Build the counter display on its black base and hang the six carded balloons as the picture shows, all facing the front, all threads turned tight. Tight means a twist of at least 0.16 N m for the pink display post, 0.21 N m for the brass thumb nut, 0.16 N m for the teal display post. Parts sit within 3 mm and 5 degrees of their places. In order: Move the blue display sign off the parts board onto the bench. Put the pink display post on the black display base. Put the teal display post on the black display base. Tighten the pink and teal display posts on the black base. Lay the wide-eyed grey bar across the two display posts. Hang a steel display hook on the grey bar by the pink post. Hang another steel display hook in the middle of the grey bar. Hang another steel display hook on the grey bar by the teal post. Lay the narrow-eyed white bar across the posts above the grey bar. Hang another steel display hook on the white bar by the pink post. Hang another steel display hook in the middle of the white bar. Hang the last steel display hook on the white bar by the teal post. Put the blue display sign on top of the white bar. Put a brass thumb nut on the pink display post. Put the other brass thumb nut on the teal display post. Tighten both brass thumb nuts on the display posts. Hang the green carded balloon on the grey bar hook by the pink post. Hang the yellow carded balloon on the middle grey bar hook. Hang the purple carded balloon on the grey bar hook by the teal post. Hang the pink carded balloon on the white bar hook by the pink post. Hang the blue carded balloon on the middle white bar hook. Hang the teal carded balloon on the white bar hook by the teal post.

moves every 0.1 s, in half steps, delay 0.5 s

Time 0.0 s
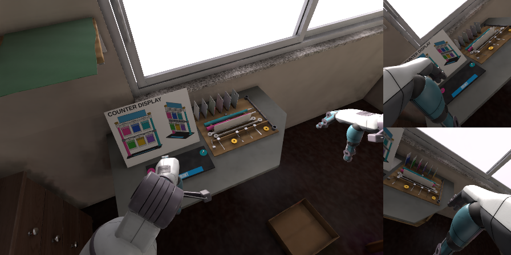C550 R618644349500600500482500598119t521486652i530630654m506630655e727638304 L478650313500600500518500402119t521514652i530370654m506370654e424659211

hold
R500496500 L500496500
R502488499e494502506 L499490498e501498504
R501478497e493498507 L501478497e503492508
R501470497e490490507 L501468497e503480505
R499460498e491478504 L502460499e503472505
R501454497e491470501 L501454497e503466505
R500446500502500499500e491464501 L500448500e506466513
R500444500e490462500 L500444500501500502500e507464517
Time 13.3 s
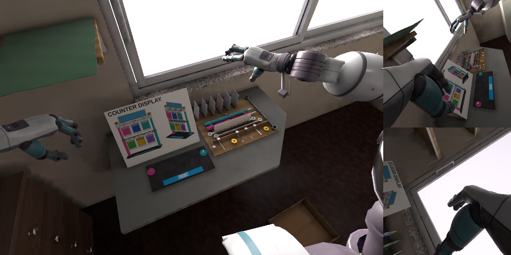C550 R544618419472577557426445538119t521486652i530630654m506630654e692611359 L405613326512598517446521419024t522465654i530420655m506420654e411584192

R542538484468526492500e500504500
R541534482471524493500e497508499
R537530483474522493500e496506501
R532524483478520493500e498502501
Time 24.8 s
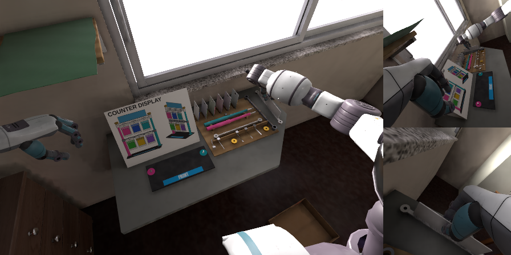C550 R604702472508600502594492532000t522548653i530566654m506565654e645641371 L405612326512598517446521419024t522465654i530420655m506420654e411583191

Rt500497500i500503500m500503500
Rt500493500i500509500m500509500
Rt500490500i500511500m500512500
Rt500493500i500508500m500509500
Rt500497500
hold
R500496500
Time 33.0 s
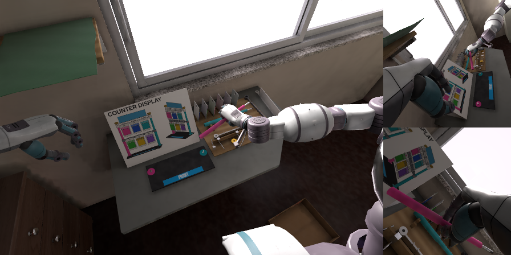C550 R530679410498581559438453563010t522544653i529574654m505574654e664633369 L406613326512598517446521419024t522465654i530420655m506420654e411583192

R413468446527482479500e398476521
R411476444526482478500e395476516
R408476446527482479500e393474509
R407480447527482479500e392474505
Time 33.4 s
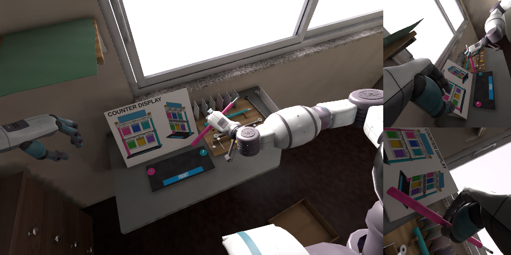C550 R514670397501567574424452545010t522544653i529574654m505574654e646630375 L406613326512598517446521419024t522465654i530420655m506420654e411583192

R408486449527482479500e393474499
R405490448527482479500e393472495
R405494448527482479500t502526489e394472490
R405500448527482479500e396474486
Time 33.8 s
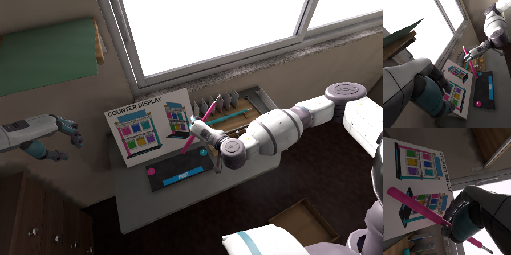C550 R496663387500551586413458525010t522544653i529574654m505574655e625625378 L405612326512598517446521419024t522465654i530420655m506420654e411583192

R405502448527480479500e402482479
R405508448526480478500e419524473
R407512447524482479500e439568467
R408522446525482480500e450594461
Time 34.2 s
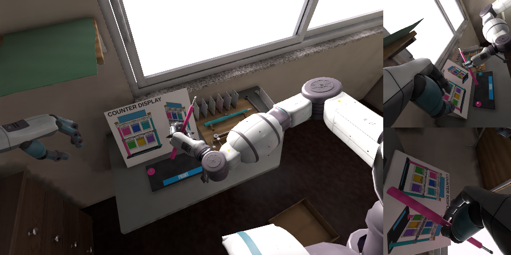C550 R477661376496533594405469507010t522544653i529574654m505574655e602619377 L405613326512598517446521419024t522465654i530420655m506420654e411583192

R412524448525480480500e456594457
R428524454522482483500e467578462
R449516467517488489500e479558469
R470512481510492493500e491544480
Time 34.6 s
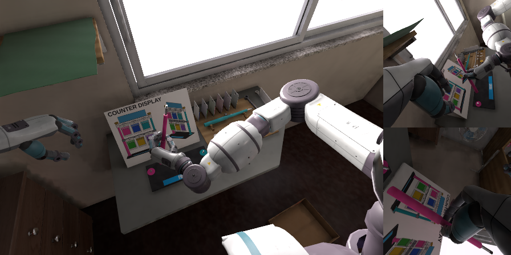C550 R457661366488516598402484490010t522544652i529574654m505574655e584623372 L405613326512598517446521419024t522465654i530420655m506420654e411583192

R486506490505494497500e501532487
Re505518497
hold
hold
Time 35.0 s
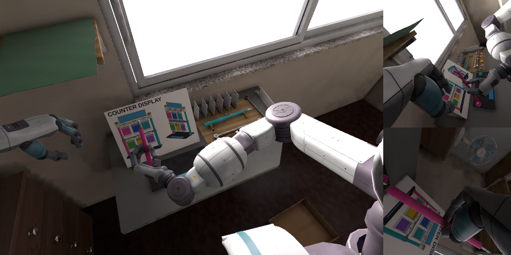C550 R441665356479502598402498479010t522544652i529574654m505574655e576639364 L405613326512598517446521419024t522465654i530420655m506420654e411583192

R500500500
R500502500t501526490
R500508500503500498500e501512494
R500512500505500497500e504520492
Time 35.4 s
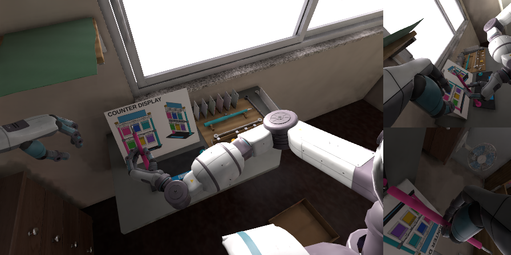C550 R439666355476500597403500476010t522544652i529574654m505574655e576643362 L406613326512598517446521419024t522465654i530420655m506420654e411584192

Re503516493
hold
hold
R501502497e504512495
R501502494e509524492
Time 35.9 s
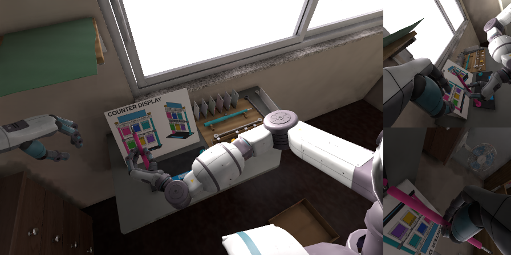C550 R439667355476499597403501476010t521544652i529574654m505574655e577646362 L405613326512598517446521419024t522465654i530420655m506420654e411584191

R502504496e509530489
R501502497e510530491
R502506499e509530489
R500504500502500499500e509530489
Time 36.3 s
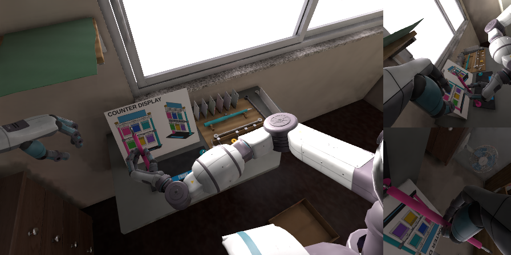C550 R439667355476499597403502476010t521544652i529574654m505574655e577647361 L405613326512598517446521419024t522465654i530420655m506420654e411583191

R501504502e509528489
Re509528489
R501504502e508526487
R498504501e507526486
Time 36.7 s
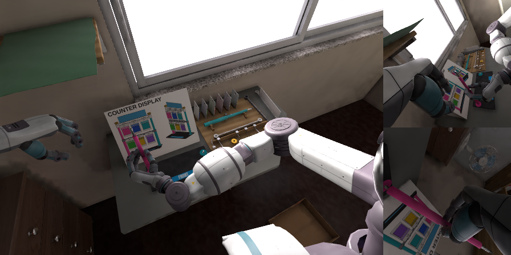C550 R439668354476499597403502476010t521544652i529574654m505574655e579653359 L406613326512598517446521419024t522465654i530420655m506420654e411584191

R497506499e507528486
R499506498e506528484
R501506497e509528484
R503508498e510528483
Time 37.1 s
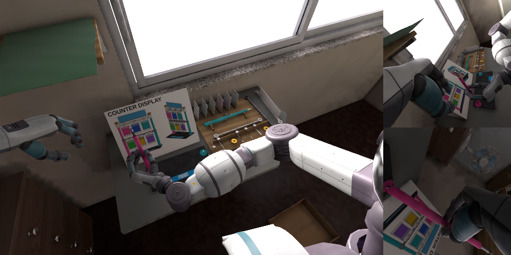C550 R439668354476498597403502476010t521544652i529574654m505574655e581659356 L406613326512598517446521419024t522465654i530420655m506420654e411584191

R503508501e512528485
R502508503499500498500e512528485
Re509526484
Re506524484
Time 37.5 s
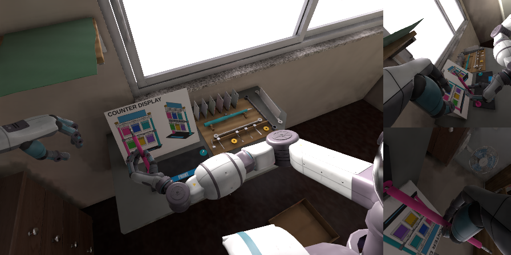C550 R439668354476498597403502476010t521544652i529574654m505574655e582664353 L406612326512598517446521419024t522465654i530420655m506420654e411583191

R498510501
hold
hold
hold
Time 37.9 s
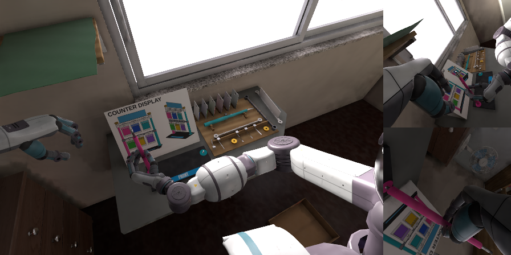C550 R439668354476498597403502476010t521544652i529574654m505574655e584670350 L406612326512598517446521419024t522465654i530420655m506420654e411583191

R500504500
R500498500
R499494503
R498492501
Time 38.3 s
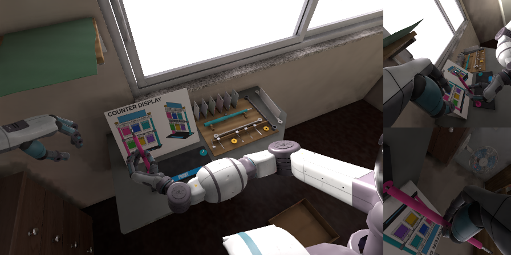C550 R439668354476498597403502476010t520544652i529574654m505574655e584671349 L406612326512598517446521419024t522465654i530420655m506420654e411583191

R500492500
hold
hold
hold
R496502501
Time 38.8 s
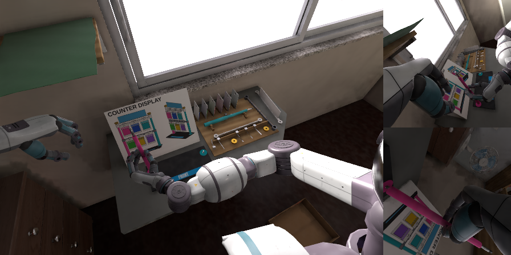C550 R439668355476499597403503476010t521544652i529574654m505574655e584671349 L405613326512598517446521419024t522465654i530420655m506420654e411583192

R492504503
R492504503
R497504502
R500506500
hold
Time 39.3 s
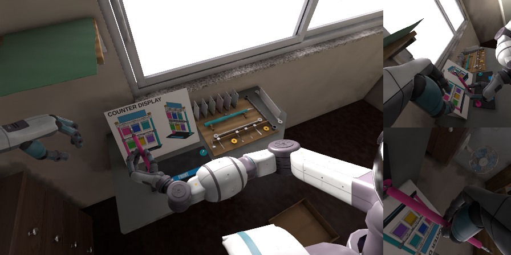C550 R439667355476499597403503476010t521544652i529574654m505574655e584670349 L405613326512598517446521419024t522465654i530420655m506420654e411583191

R501504502
hold
R499502503
R498502501
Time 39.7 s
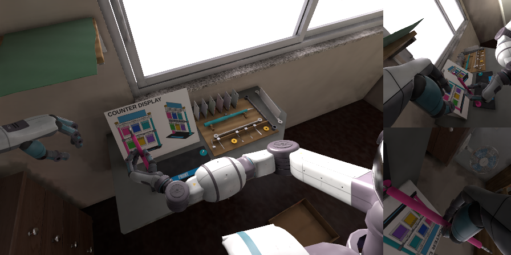C550 R438668355476499597403503476010t521544652i529574654m505574655e583671349 L405613326512598517446521419024t522465654i530420655m506420654e411583191

R499502498
R499502496
hold
R502500496
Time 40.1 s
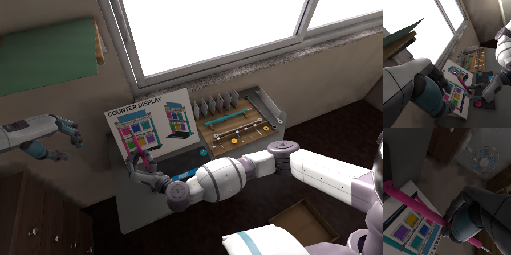C550 R438669355476499597403503476010t521544652i529574654m505574655e583671348 L405613326512598517446521419024t522465654i530420655m506420654e411583191

R503500498
R503502501
hold
R499500503
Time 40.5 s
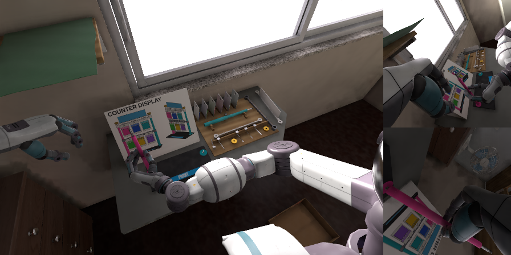C550 R438669355476499597403503476010t521544652i529574654m505574655e583671348 L405613326512598517446521419024t522465654i530420655m506420654e411583191

hold
hold
hold
R500502500
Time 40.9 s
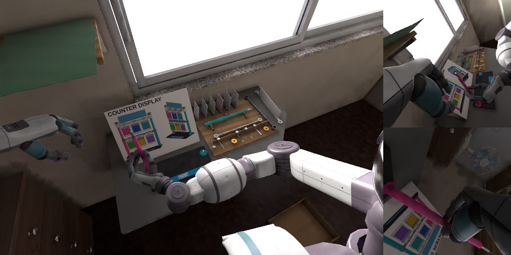C550 R438669355476499597403503476010t521544652i529574654m505574655e583672348 L405613326512598517446521419024t522465654i530420655m506420654e411583191

R500506500
R499508498t502525490m501489494
R500506500t501519493i501486495m501492496
R497504499t500507498i500496499m500498499
Rt500501500i500501500m500501501
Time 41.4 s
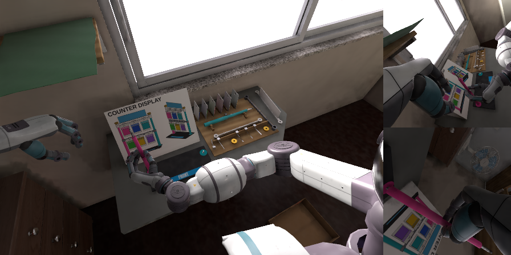C550 R438670355476499597403503476010t521544652i529574654m505574655e583672348 L405613326512598517446521419024t522465654i530420655m506420654e411583191

Rt500501500i499502500m500502501
Rt500501499m500502500
Rt501501499i500502500m500502500
Rt501499499i500503500m500504500
Rt501495500i500506500m500506500
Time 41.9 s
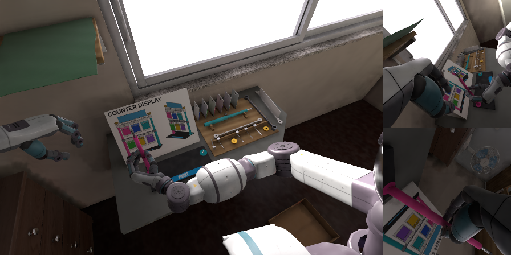C550 R438670355476499597403502476011t521542653i529574654m506573654e584672348 L406612326512598517446521419024t522465654i530420655m506420654e411583191

Rt501494500i501505501
hold
R502500496
R506500477t500500501e503522483
